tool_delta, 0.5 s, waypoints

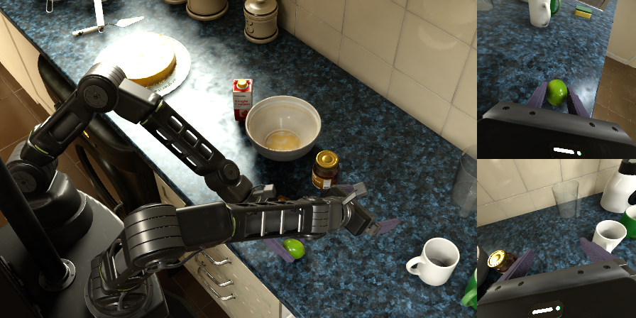R 260 1134 748, 62 62 48, 61 0 -79, 110. L 77 1258 711, 64 67 -39, -52 0 -85, 45. Camera 1281, -4 78 62, 100 5 0

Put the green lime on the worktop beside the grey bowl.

R500500500 L524501478500501500494
